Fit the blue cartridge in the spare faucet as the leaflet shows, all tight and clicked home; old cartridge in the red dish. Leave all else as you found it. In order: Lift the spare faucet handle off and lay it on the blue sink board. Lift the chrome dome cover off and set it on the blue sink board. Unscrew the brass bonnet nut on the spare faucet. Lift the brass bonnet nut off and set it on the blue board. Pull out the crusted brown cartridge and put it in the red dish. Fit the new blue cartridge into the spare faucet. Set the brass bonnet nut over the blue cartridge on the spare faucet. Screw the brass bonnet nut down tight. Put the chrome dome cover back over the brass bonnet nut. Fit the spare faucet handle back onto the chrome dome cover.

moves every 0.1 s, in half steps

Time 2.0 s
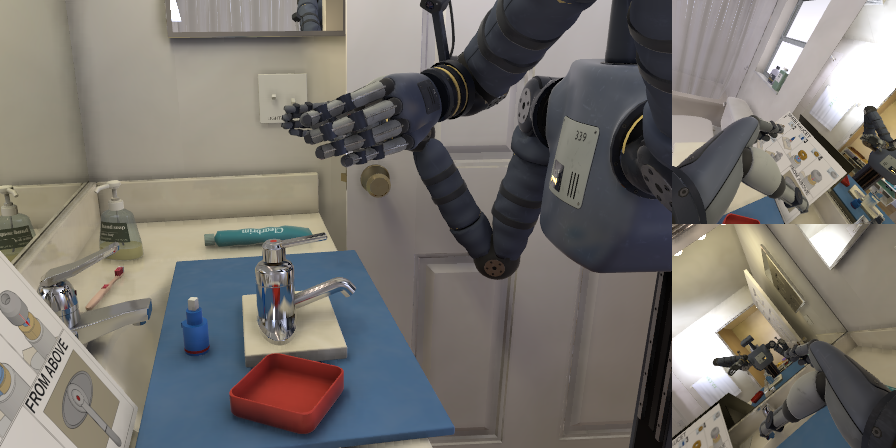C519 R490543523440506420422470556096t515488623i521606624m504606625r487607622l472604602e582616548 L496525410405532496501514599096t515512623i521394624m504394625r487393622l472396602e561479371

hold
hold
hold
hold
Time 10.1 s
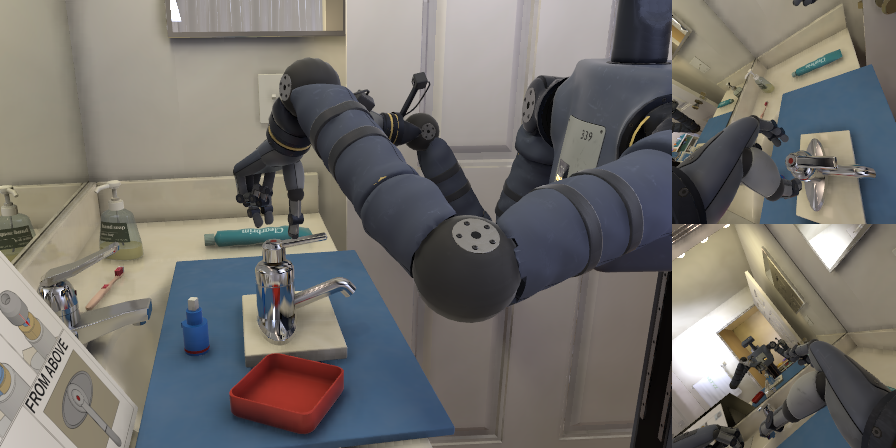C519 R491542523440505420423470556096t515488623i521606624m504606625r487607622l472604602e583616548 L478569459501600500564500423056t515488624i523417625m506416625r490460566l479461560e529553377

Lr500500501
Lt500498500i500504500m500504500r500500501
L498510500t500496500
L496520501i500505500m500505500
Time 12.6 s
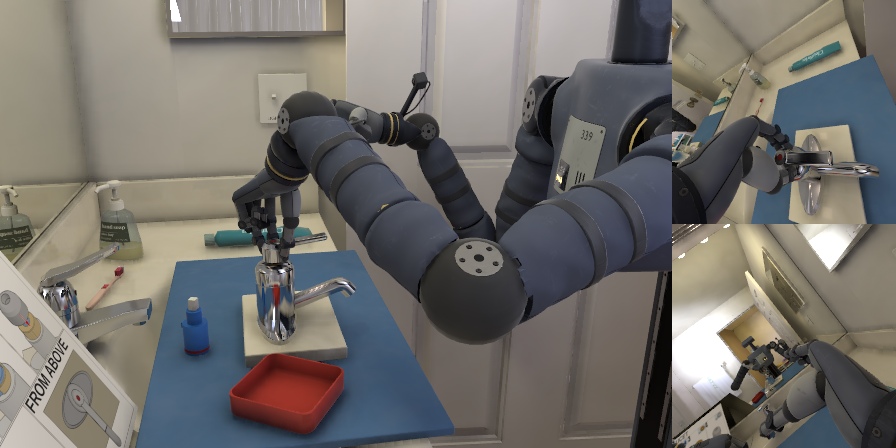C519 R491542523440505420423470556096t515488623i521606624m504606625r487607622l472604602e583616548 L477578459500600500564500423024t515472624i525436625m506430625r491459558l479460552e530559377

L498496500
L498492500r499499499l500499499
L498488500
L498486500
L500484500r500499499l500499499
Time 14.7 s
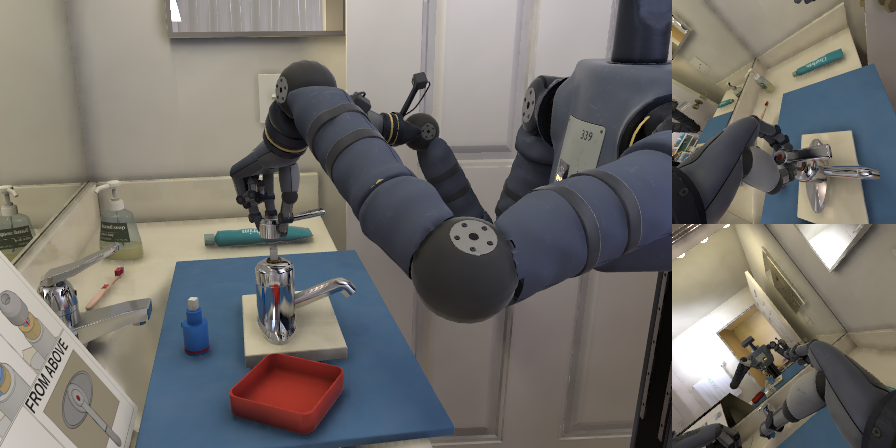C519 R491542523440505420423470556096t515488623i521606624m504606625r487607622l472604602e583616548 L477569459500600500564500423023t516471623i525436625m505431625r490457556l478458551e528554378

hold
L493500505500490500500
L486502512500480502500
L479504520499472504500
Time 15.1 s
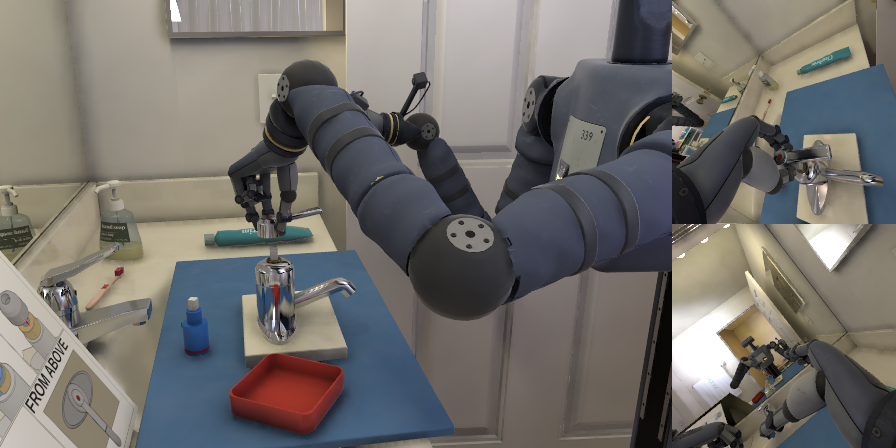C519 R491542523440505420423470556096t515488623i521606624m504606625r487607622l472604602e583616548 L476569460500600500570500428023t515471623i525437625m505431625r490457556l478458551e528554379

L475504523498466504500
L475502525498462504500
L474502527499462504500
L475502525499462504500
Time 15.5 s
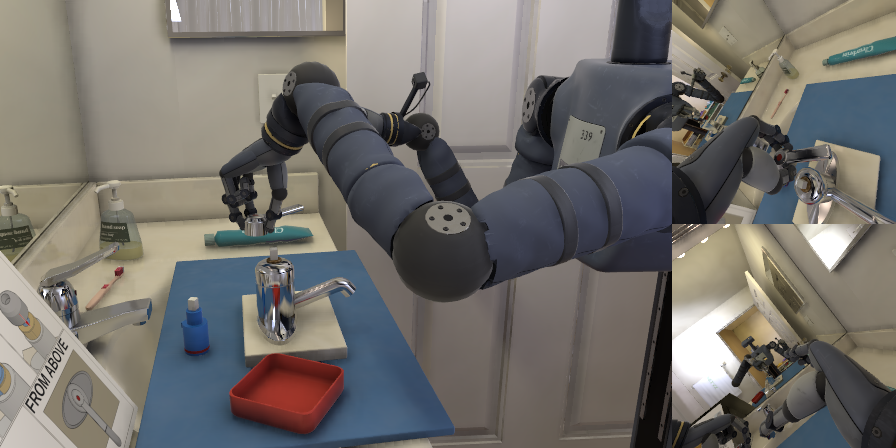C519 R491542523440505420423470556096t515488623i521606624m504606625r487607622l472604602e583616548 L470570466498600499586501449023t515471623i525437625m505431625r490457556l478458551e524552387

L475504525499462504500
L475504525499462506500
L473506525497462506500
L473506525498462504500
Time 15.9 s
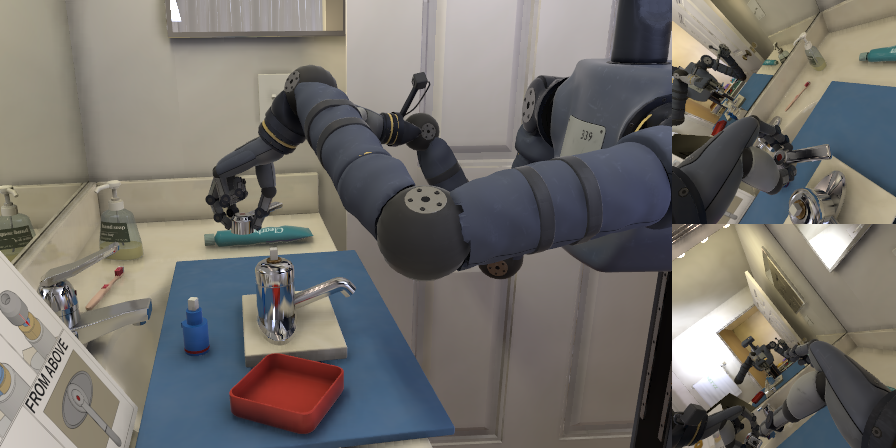C519 R491542523440505420423470556096t515488623i521606624m504606625r487607622l472604602e583616548 L464571471495600497597504476022t515471623i525437625m505431625r490457556l478458551e521551397

L471508524499462504500e489486555
L469514522499462504500e491486555
L467524520500462502500
L460544513502466500500
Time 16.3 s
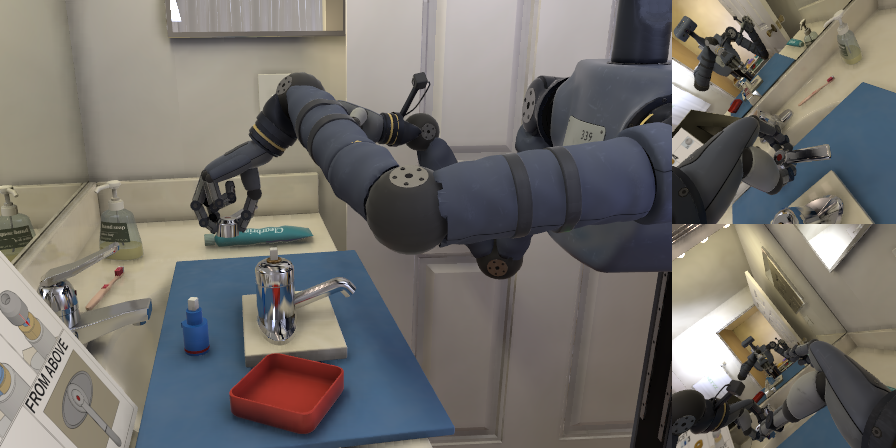C519 R491542523440505420423470556096t515488623i521606624m504606625r487607622l472604602e583616548 L457575476495600495600505505022t515471623i525437625m505431625r490457556l478458551e519549409

L455566502502470498500t501470488i496515494m501517493
L455584486504484497500
L461594475507498495500
L471594472507502495500i499512496
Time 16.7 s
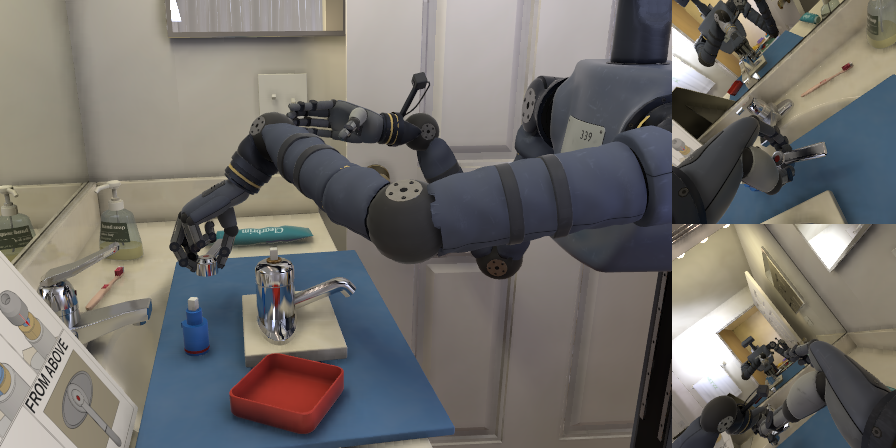C519 R491542523440505420423470556096t515488623i521606624m504606625r487607622l472604602e583616548 L448592474499600497598502518021t513471623i522439624m507431625r490457556l478458551e520556414

L480584479504502497500
L491564491502502498500e507524495
L498542500
L500524500
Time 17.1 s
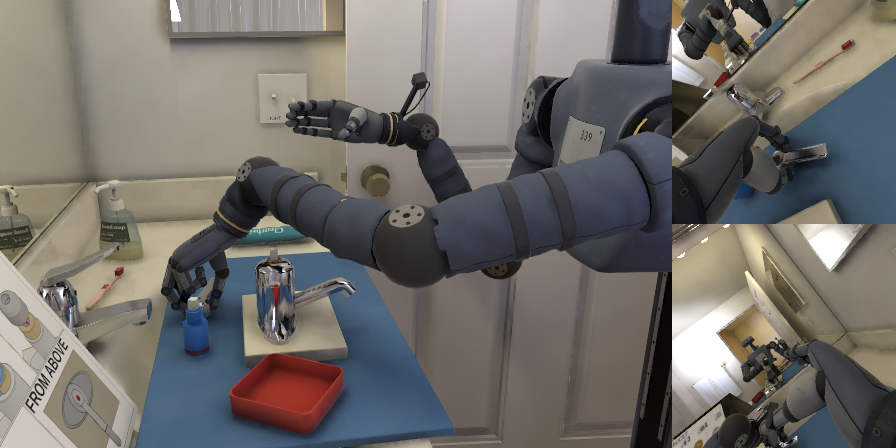C519 R491542523440505420423470556096t515488623i521606624m504606625r487607622l472604602e582616548 L445606471501600499598499517021t513471623i524439624m508431625r490457556l478458551e522561414

L502514500t505471488
hold
hold
hold
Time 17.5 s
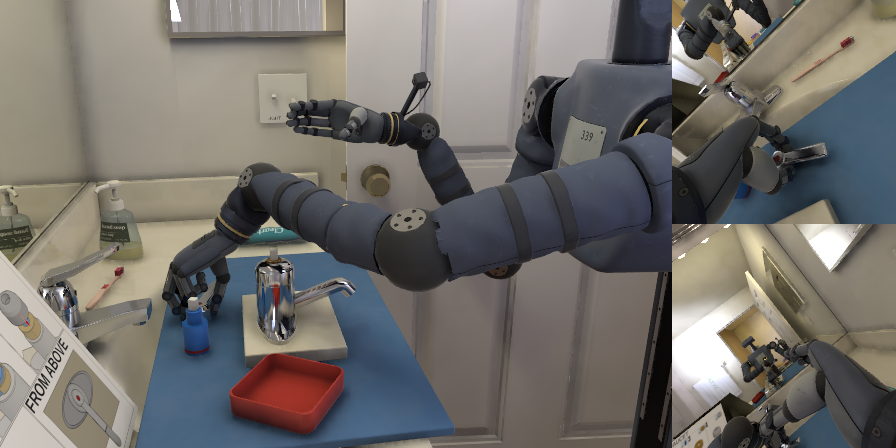C519 R491542523440505420423470556096t515488623i521606624m504606625r487607622l472604602e583616548 L445608471500600500598500517021t513471623i524439624m508431625r490457556l478458551e522562414

Lt503484495i499506498m499509497
L502502498t500499500i500500501m500501500
Lt500501500i500498500m500499500
Lt500502500i500497500m500497500
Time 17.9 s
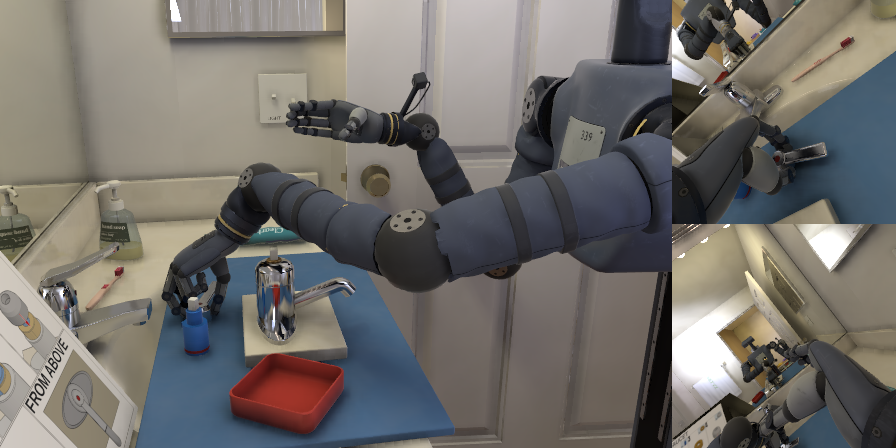C519 R491542523440505420423470556096t515488623i521606624m504606625r487607622l472604602e583616548 L445608471500600500599500517025t513473624i524437625m507429625r490457556l478458551e522562413

L502500498t500503500i500497500m500497500
L502498498t500509500i500490500m500492500r500501502l500501501
L502492500t501512500i500486500m500490500r500500504l501503503
L500488500t501509500m499495500r500501504l500501504
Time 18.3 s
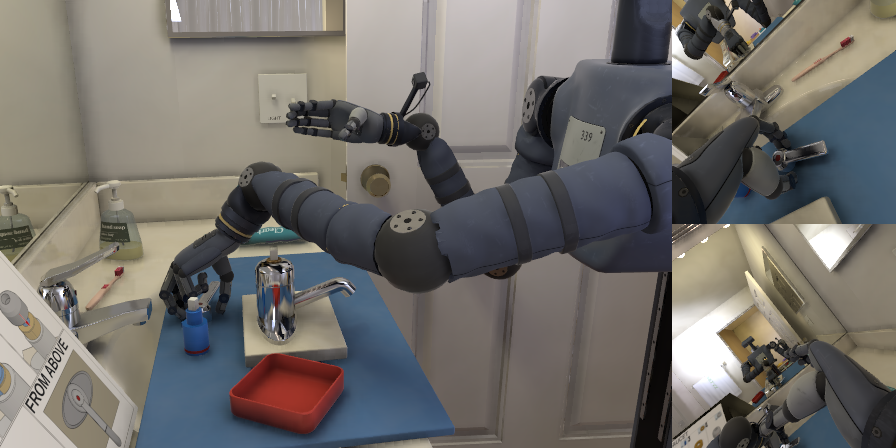C519 R491542523440505420423470556096t515488623i521606624m504606625r487607622l472604602e582616548 L446607471501600500599499517045t514482624i524425625m507420625r490457559l478460553e522562413

L500478500m499500500r500503504l500501503
L500468500t501501501i500498501r500502504l500501506
L500464500r500502504
L500468500r500500502l501500504
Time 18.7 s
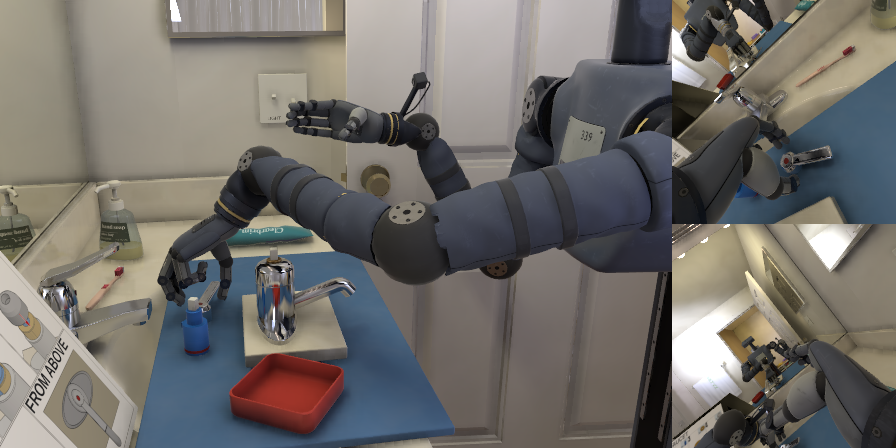C519 R491542523440505420423470556096t515488623i521606624m504606625r487607622l472604602e582616548 L446601471501600500598499517048t515485624i524421626m507421625r490460564l478461559e521560413

L500476500r500500502
L500486500r500500502
L500494500r500500502
hold
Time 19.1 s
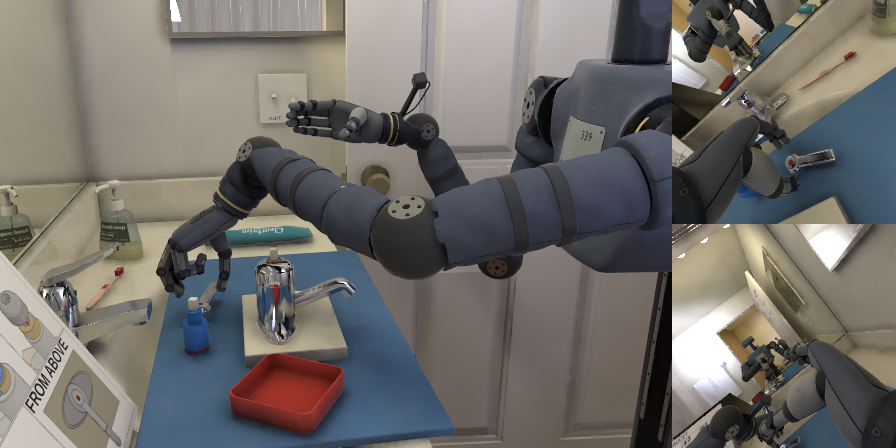C519 R491542523440505420423470556096t515488623i521606624m504606625r487607622l472604602e582616548 L446598471501600500599499517048t515484625i524421626m507421625r490460566l479461560e521558413

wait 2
Lt500501500i499499500m500501500
Lt500507501i498492501m499510497
Lt500516501i495482501m498528479
Lt500523499i494477499m499533459
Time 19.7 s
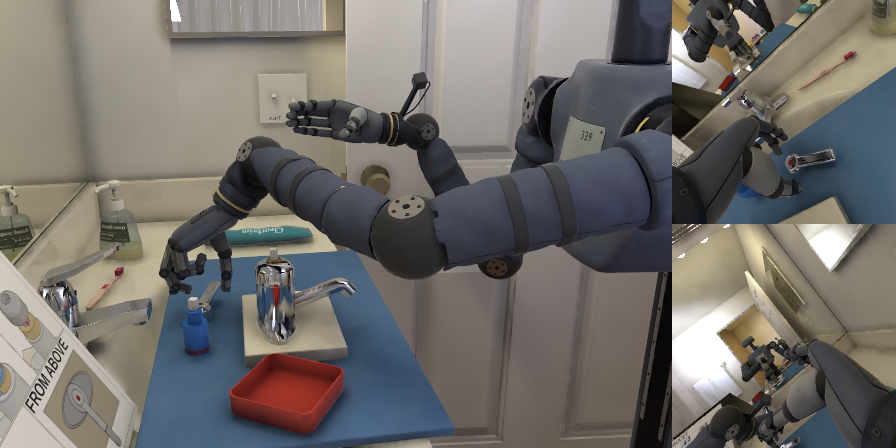C519 R491542523440505420423470556096t515488623i521606624m504606625r487607622l472604602e582616548 L446598471501600500599499517056t514495626i521407627m504442613r490460566l479461560e521558413

Lt501521498i494482497m501522460
Li496491497m501507472
Lm501502490
Lm501500494
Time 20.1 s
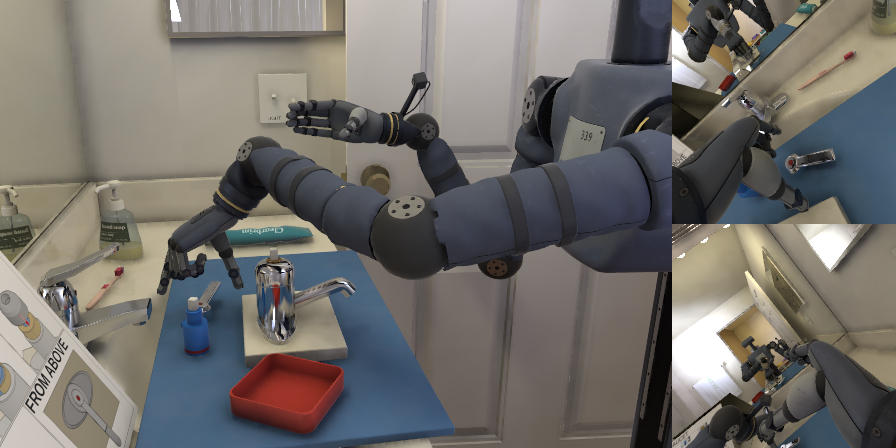C519 R491542523440505420423470556096t515488623i521606624m504606625r487607622l472604602e582616548 L446598471501600500599499517071t515512623i516394624m506457577r490460566l479461560e521558413

Lm500500497
L506492499504498501500t499490502i499508502
L517480494512494502500i499511502
L530466488520490503500t500489502i500506502
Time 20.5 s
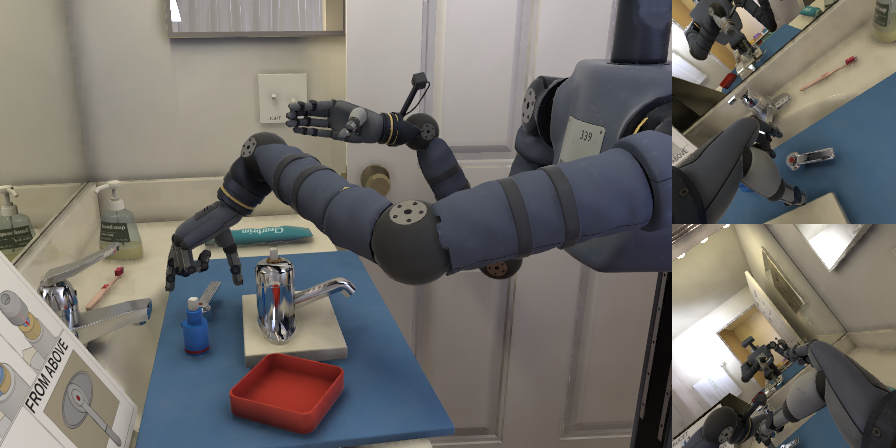C519 R491542523440505420423470556096t515488623i521606624m504606625r487607622l472604602e582616548 L448595471500600505598499520059t515504625i515403626m506456574r490460566l479461560e521559410

L541454483526488503500t501480501i501513503m500500497r500499498l500500498e508508440
L547448482530486504500t501500500i500501500m501500500r500499500l500501500e510508437
L548446484532486504500t500490501i500514501m500500499r500500498l500500499
L550446484532484502500t499508499i499492498m500500502r500500501l500500501
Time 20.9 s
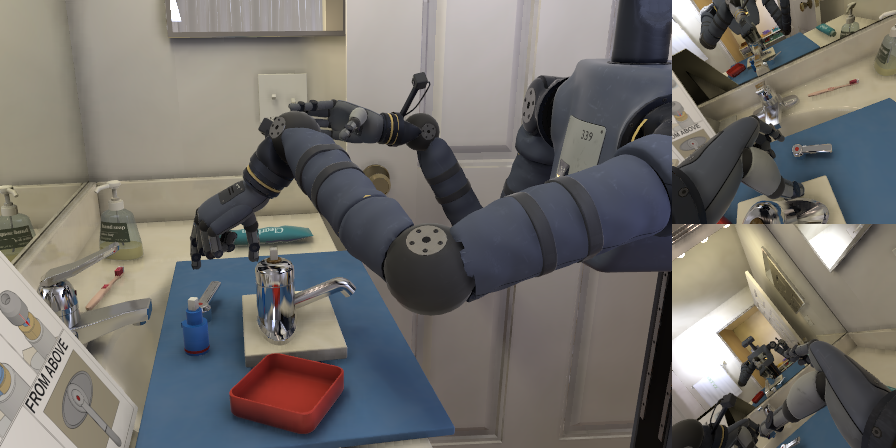C519 R491542523440505420423470556096t515488623i521606624m504606625r487607622l472604602e583616548 L458584468494596527595497530045t515494626i515412627m506456573r490460565l479461559e524562397

L550446484532484502500t500500499i500497500m500500501
L549450482532484504500t501487499i501510500m500500498r500500499l500500499
L549452480531484506500t502470497i502531499r500500497l501500497
L547466478529482508500t500508499i500494498m500500501r500500501l500500501
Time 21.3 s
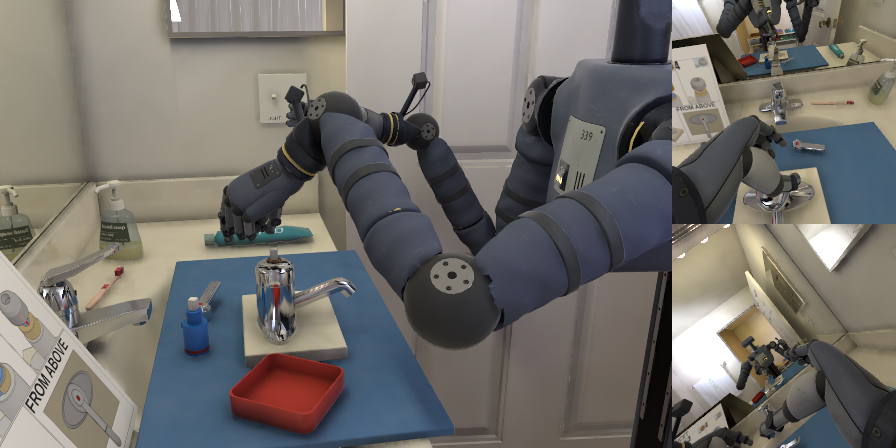C519 R491542523440505420423470556096t515488623i521606624m504606625r487607622l472604602e583616548 L468573465485587548591494540021t516477624i516427627m506456572r490460564l479461557e528566388

L546482476525478509500t499518500i499484498m500500502l500500502
L542498471519476512500t499523500r500500502l500500502
L538510469516474516500e533534466
L536518468514472516500e532534470
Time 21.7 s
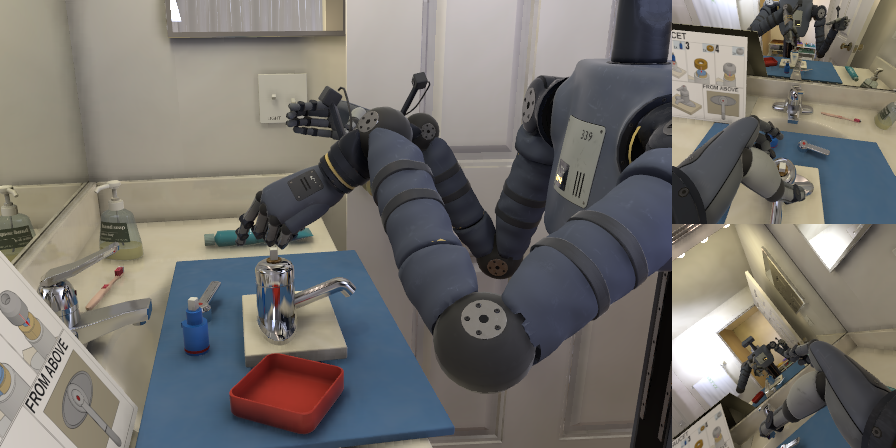C519 R491542523440505420423470556096t515488623i521606624m504606625r487607622l472604602e583616548 L477572459466577555583496556055t515501625i515406626m506456574r490460566l479461560e535573380

L536522468512472516500e533534476
L532520472510476515500
L525516479508480513500
L516512486507486509500
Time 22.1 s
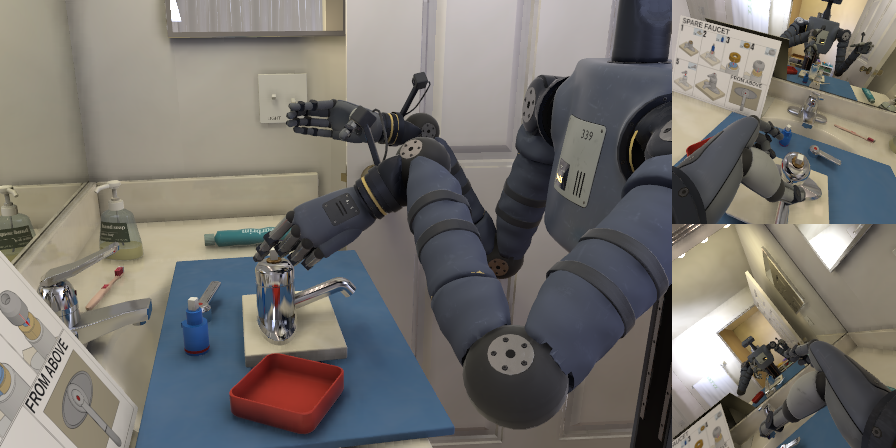C519 R491542523440505420423470556096t515488623i521606624m504606625r487607622l472604602e583616548 L483576453449568553572500569055t515501624i515406626m506456574r490460566l479461560e541580376

hold
hold
hold
L502500500
hold
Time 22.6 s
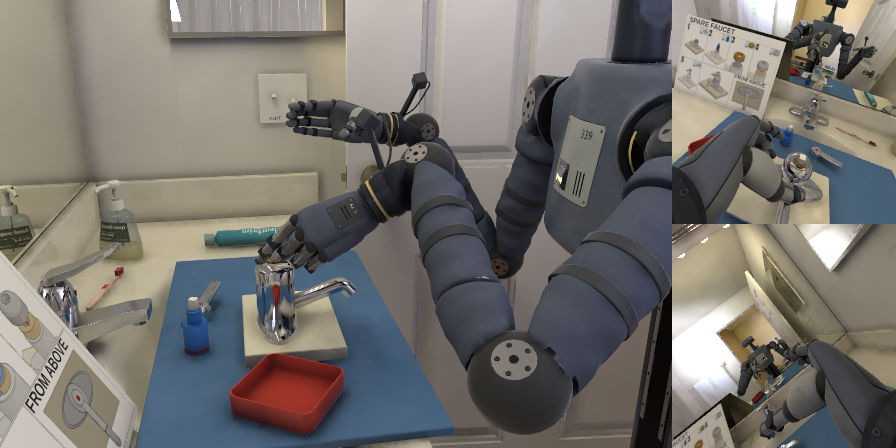C519 R491542523440505420423470556096t515488623i521606624m504606625r487607622l472604602e583616548 L483576453448567553571500570055t515501624i515406626m506456574r490460566l479461560e542581376

hold
hold
L493512507t500495500i500504500
L488524515
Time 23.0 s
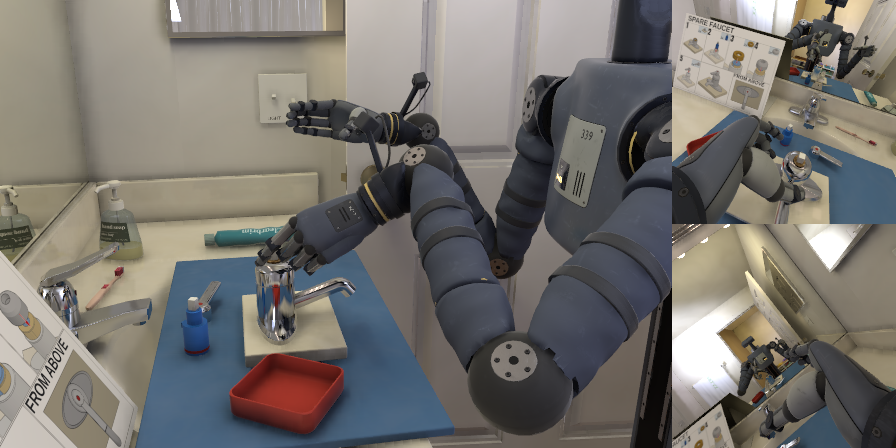C519 R491542523440505420423470556096t515488623i521606624m504606625r487607622l472604602e583616548 L482578454448567553571500570052t515499625i515408626m506456574r490460566l479461560e542582376

L486532518
L483536520t500496500i500503500
L486532516t500496500i500504500
L488526513t500496500e499504506
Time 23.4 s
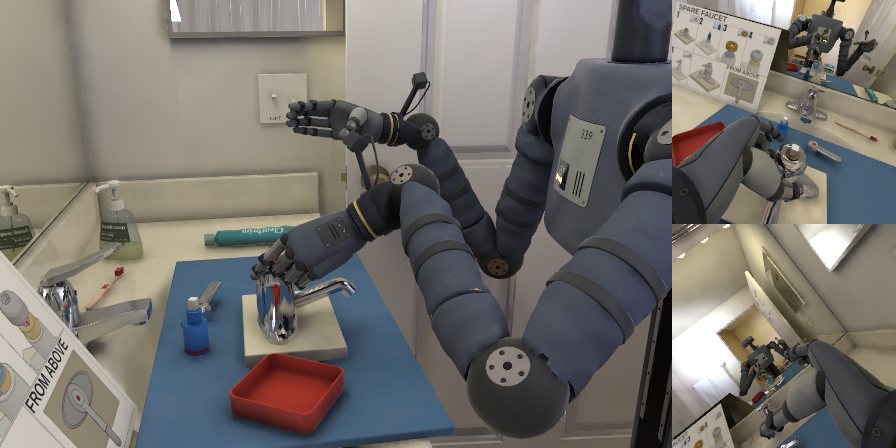C519 R491542523440505420423470556096t515488623i521606624m504606625r487607622l472604602e583616548 L479585458448567553571500570045t515494624i515412626m506456574r490460566l479461560e543585379

L493518507t500496500i500504500
L496510503t500496500i500504500
Lt500496500i500504500
L500500502t500496500i500504500
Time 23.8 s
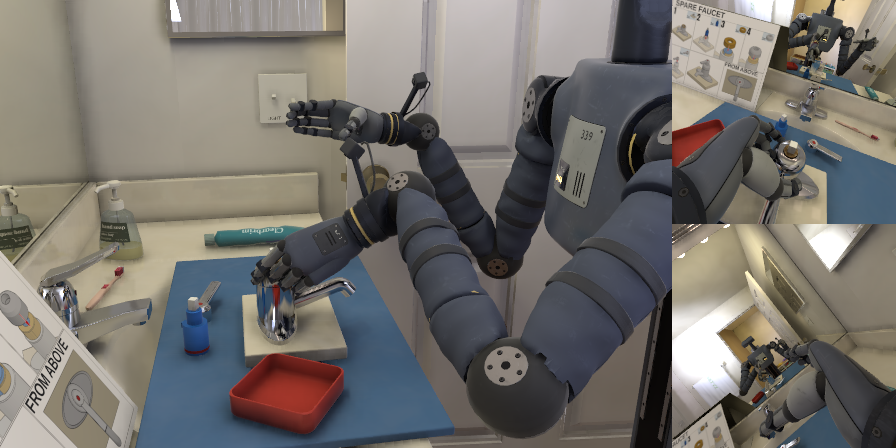C519 R491542523440505420423470556096t515488623i521606624m504606625r487607622l472604602e583616548 L478587458448567553571500570038t515489624i515416626m506456574r490460566l479461560e543585380

Lt500496500i500504500
Li500499500
Lt500497500
Lt500497500
Lt500496500
Lt500501500
Lt501487498i501514499m500500499r500500499l500500499
Lt502473494i503528495m500500497r500500497l501500497
Lt503462488i504538490
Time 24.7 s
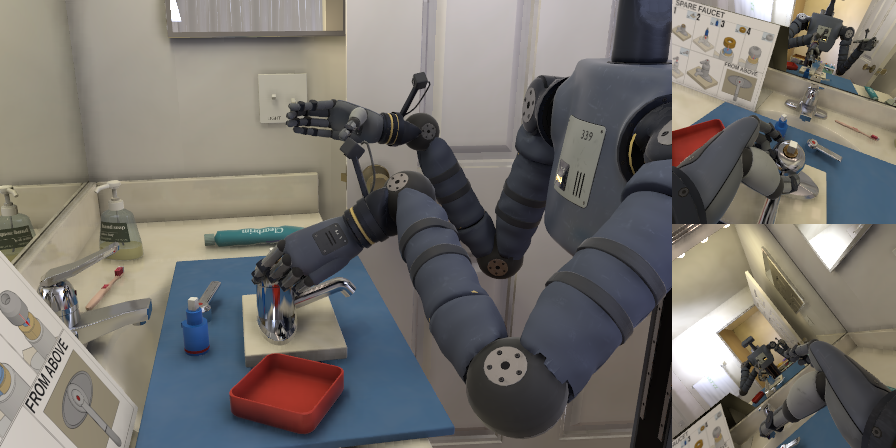C519 R491542523440505420423470556096t515488623i521606624m504606625r487607622l472604602e583616548 L478587459448567553571500570031t515483624i515418625m506456573r490460565l479461558e543585380

L500500500m500500497r500500497
Lt503461488i504539489m500500497r500500497l501500497
Lm500500497
Lm500500497r500500497
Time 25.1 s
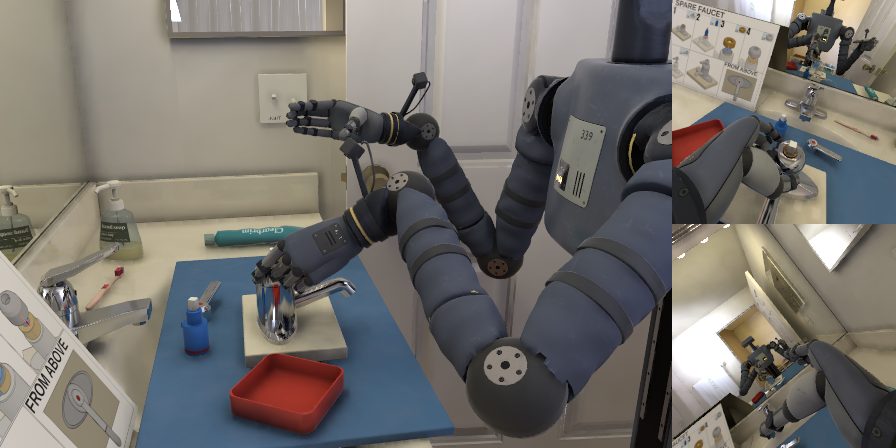C519 R491542523440505420423470556096t515488623i521606624m504606625r487607622l472604602e583616548 L478587459448567553571500570030t515483624i515419625m506456568r491460561l480461555e543585380

L500496500m500500497r499500497l500500498
L500490500
L500486500m500500497r500499497l500499498
L500482500500500500500
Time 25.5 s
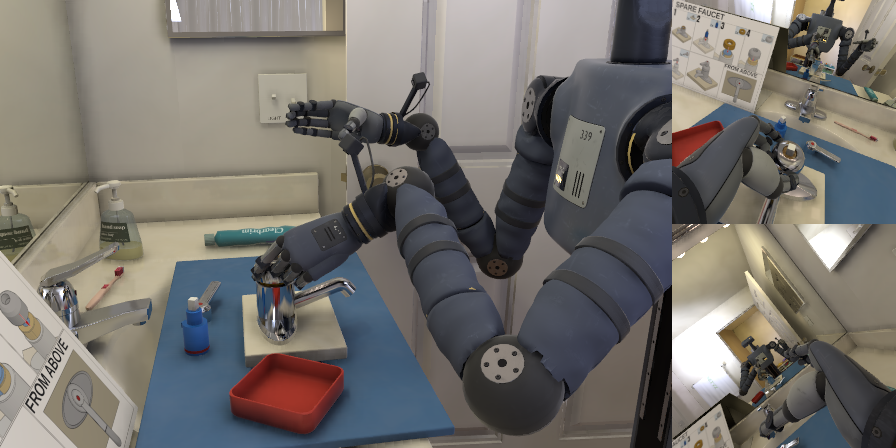C519 R491542523440505420423470556096t515488623i521606624m504606625r487607622l472604602e583616548 L478585459448567553571500570030t514483624i514419625m506456565r490460558l479460552e542585380

L502488500
L500492500t505461487m500499498r499499499l500499499
L500494500
L500494500
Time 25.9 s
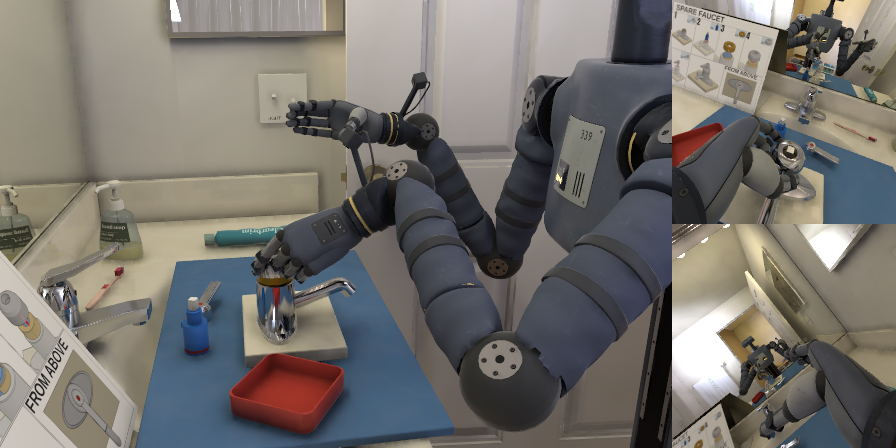C519 R491542523440505420423470556096t515488623i521606624m504606625r487607622l472604602e583616548 L478583459449567553571499570031t515482624i514418625m506455563r490459556l479459551e542584381

L500494500r500498499l500499499
L500496500
L500496500
hold
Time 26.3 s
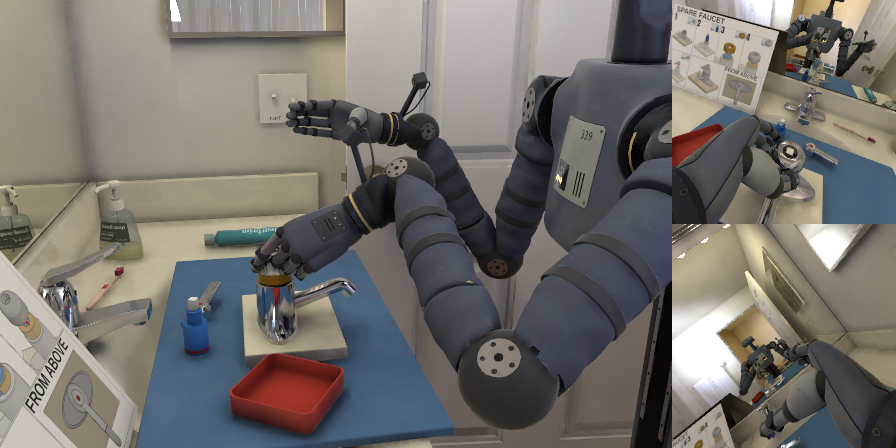C519 R491542523440505420423470556096t515488623i521606624m504606625r487607622l472604602e583616548 L478582459449567553571499570031t515482624i514418625m506455563r490457556l478458550e541584381

L502496500
L502494500
L500484500
L500476500
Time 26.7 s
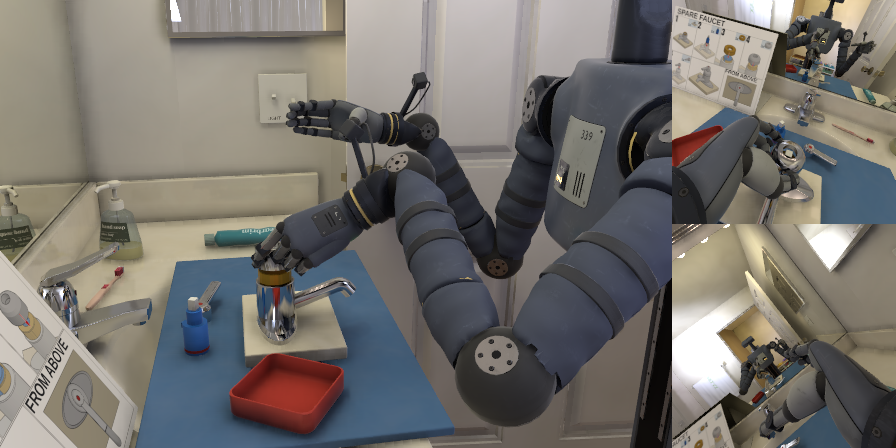C519 R491542523440505420423470556096t515488623i521606624m504606625r487607622l472604602e583616548 L478580459449567553571499570031t515482624i514418625m506455563r490457556l478458550e540583381

L500470500
L500468498
L500470500e486480502
L500472500
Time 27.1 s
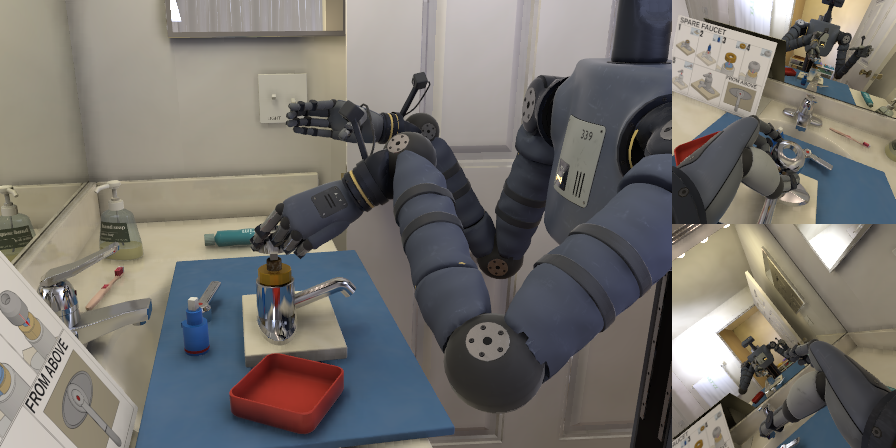C519 R491542523440505420423470556096t515488623i521606624m504606625r487607622l472604602e583616548 L478573459448567553571499570031t515482624i514418625m506455563r490457556l478458550e538580382

L500482500
hold
hold
hold
L510486515501498494500
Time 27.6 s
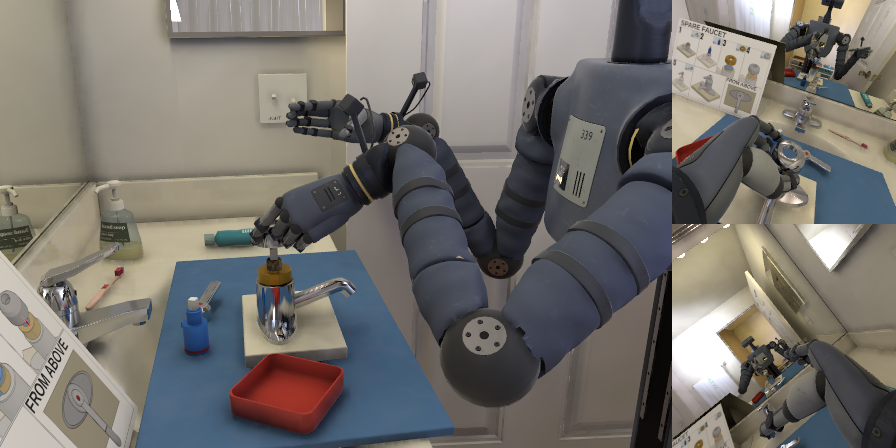C519 R491542523440505420423470556096t515488623i521606624m504606625r487607622l472604602e583616548 L478572459449567553571499570031t515482624i514418625m506455563r490457556l478458550e537579383

L522472531502496488500
L527464540500494486500
L529464540500494486500e464470562
L529464544500496486500e453424534
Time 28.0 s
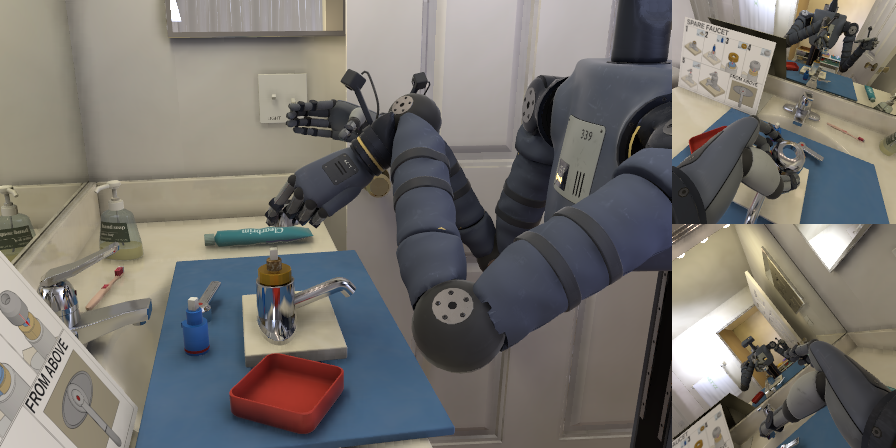C519 R491542523440505420423470556096t515488623i521606624m504606625r487607622l472604602e583616548 L483565466453572552568492573031t515482624i514418625m506455563r490457556l478458550e530575394

L534482553502500488500e457408521
L540506564501504490500e470432528
L542536568501510496500t502462487e483460524
L534558565501516504500e492480513
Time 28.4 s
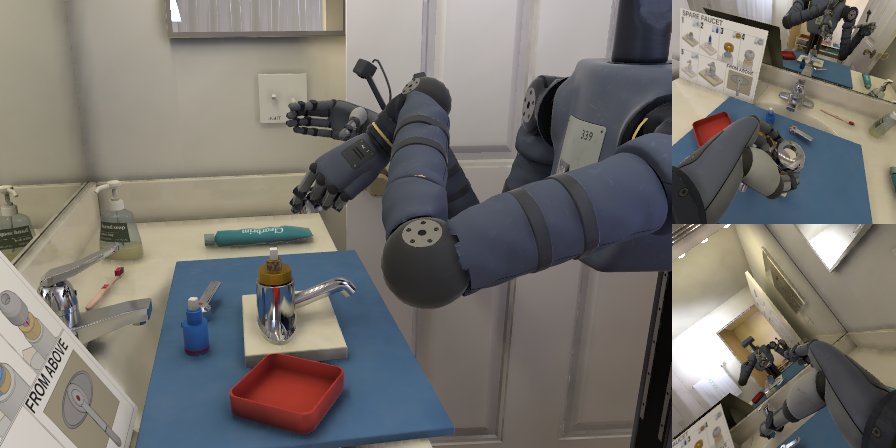C519 R491542523440505420423470556096t515488623i521606624m504606625r487607622l472604602e583616548 L491566480459574553569488571031t515482624i514418625m506455563r490457556l478458550e523560400

L529572558501518510500e500508512
L527574554501518510500e506528517
L527576556501518510500e511546522
L527576558501518510500e515552524
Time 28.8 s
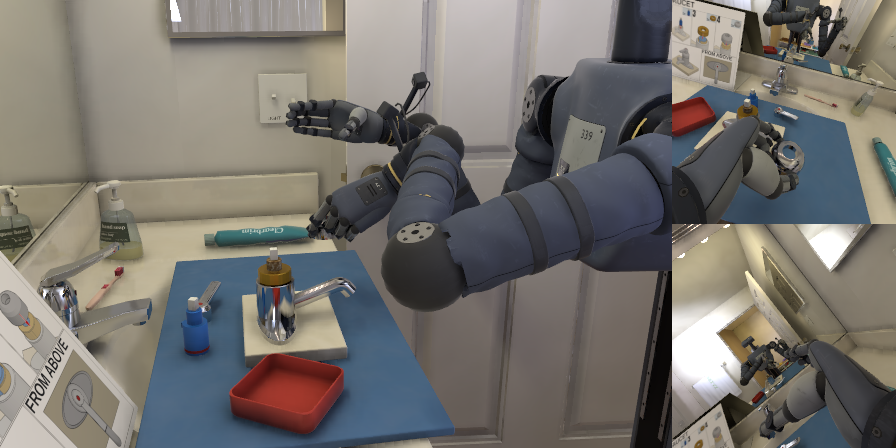C519 R491542523440505420423470556096t515488623i521606624m504606625r487607622l472604602e583616548 L497582492461571559579493561031t514482624i514418625m506455563r490457556l478458550e524565403

L529574558501520510500e515546524
L527574554501518510500e515538524
L523572541501514508500e514534518
L513568524501508504500e513530508
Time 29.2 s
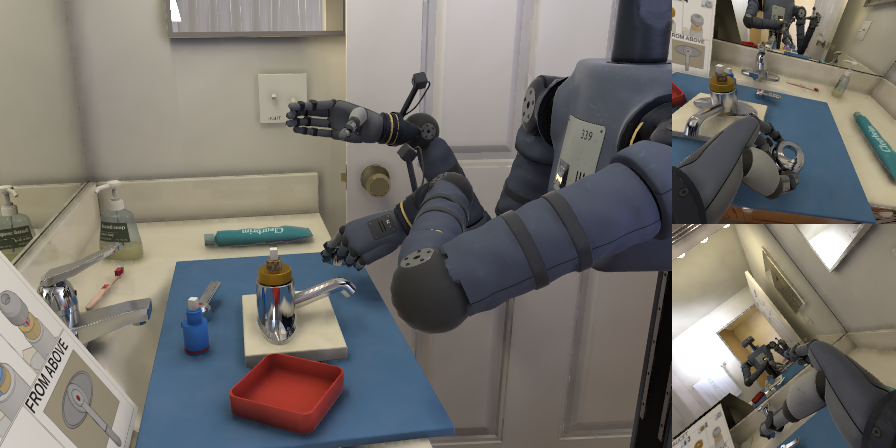C519 R491542523440505420423470556096t515488623i521606624m504606625r487607622l472604602e583616548 L503599504464568563586499551031t514482624i514418625m506455563r490457556l478458550e527574409

L505552511502504502500e514528500
L502536502t505462487e517528496
L502522498e515524496
L500512498e512522498
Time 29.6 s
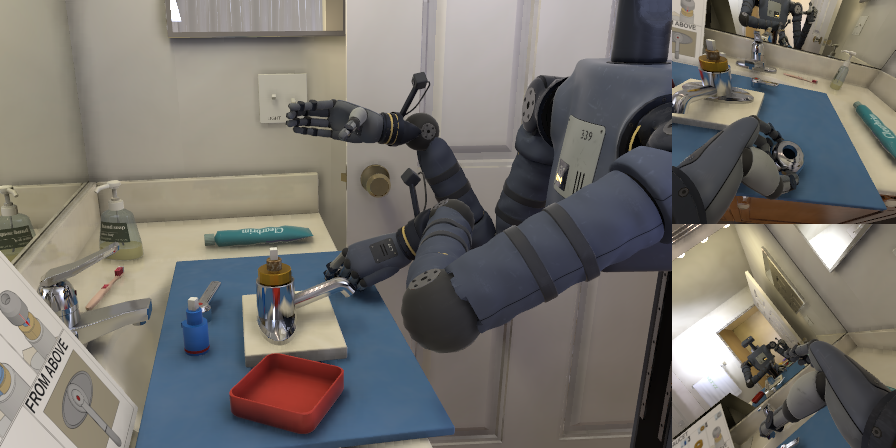C519 R491542523440505420423470556096t515488623i521606624m504606625r487607622l472604602e583616548 L503607506464567565587499549031t514482624i514418625m506455563r490457556l478458550e530579409

L500506500e508514499
Le504506501
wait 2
Lt502476495i503525496
Lt500496500i500504500
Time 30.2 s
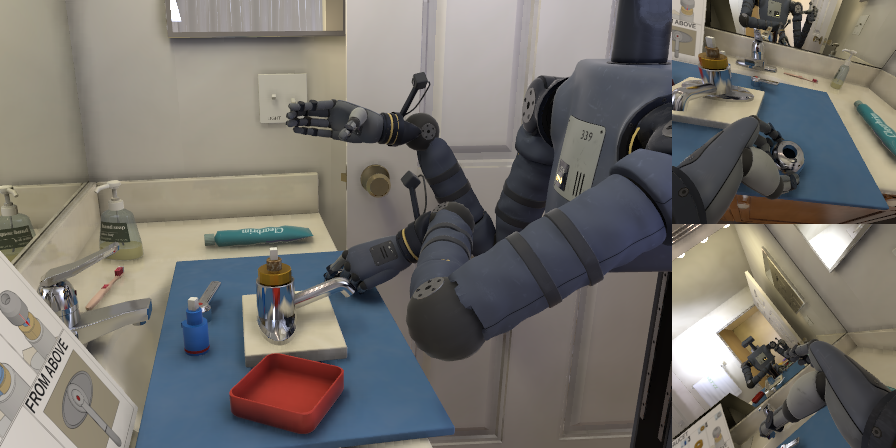C519 R491542523440505420423470556096t515488623i521606624m504606625r487607622l472604602e583616548 L503608506464567565587500549031t515483624i514418625m506455563r490457556l478458550e531581409

L502498498t500501500i500499500
Lt500502500i500498500
Lt500503500i500497500
L500498498t500507499i500494500m500501502r500501501l500501501
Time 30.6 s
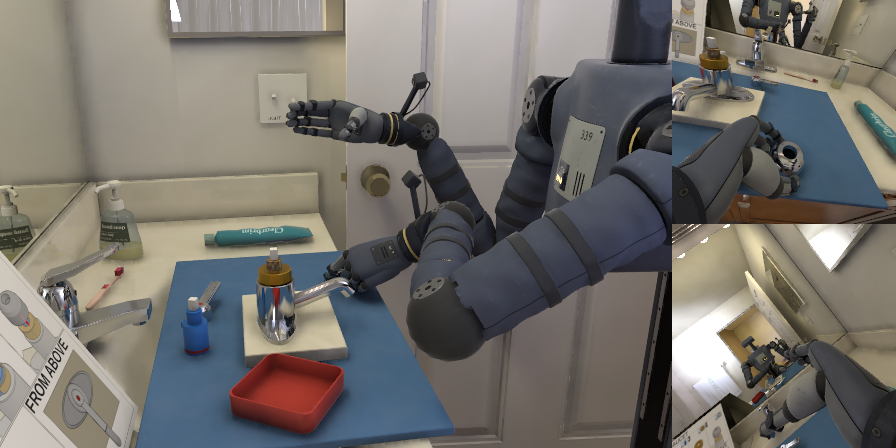C519 R491542523440505420423470556096t515488623i521606624m504606625r487607622l472604602e583616548 L504608505464567565587499549036t515486625i514415625m506455563r490457556l478458550e531581408

L502494496t500514499i500489500m500501506r500501502l501503503
L505488493t501510500i501493500m500502507r500502506l500501504
L508478487i501500500m500501507r500501504l500501503
L510468481t500500501m500500506r500503504l500501506
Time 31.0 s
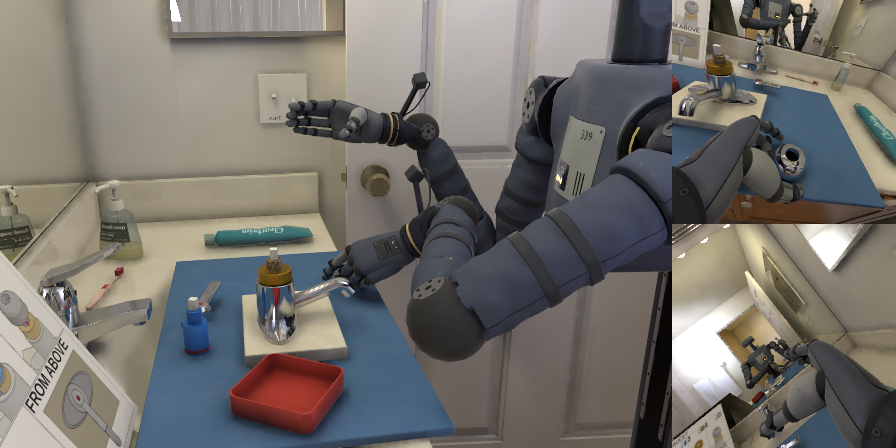C519 R491542523440505420423470556096t515488623i521606624m504606625r487607622l472604602e583616548 L505604503464567565587499549050t515497624i515408625m506457571r490459561l478460554e531581407

L511464477t500499500i500503500r500501505
L511466479l501500504e492484487
L508476485m500500501r500499503
L505486493
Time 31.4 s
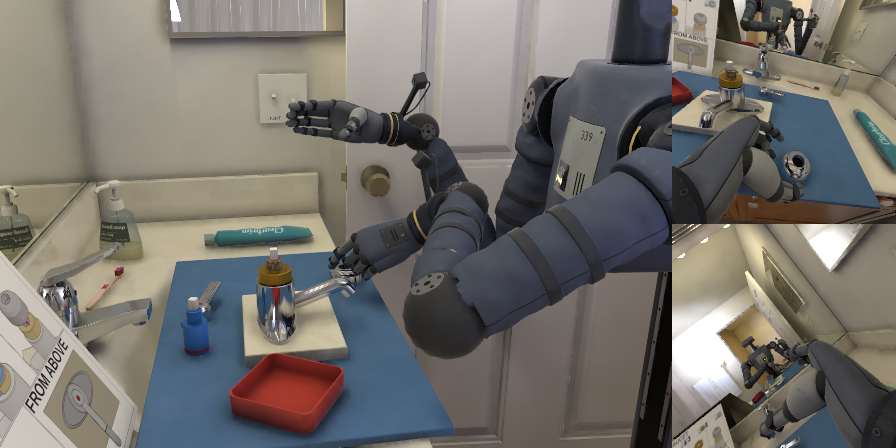C519 R491542523440505420423470556096t515488623i521606624m504606625r487607622l472604602e583616548 L507598499464567565587499549048t515496624i515410625m506457574r490460565l479461559e530578404

L502494496r500500501
hold
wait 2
Li500499500m500500501
Lt500504501i502495501m499499512
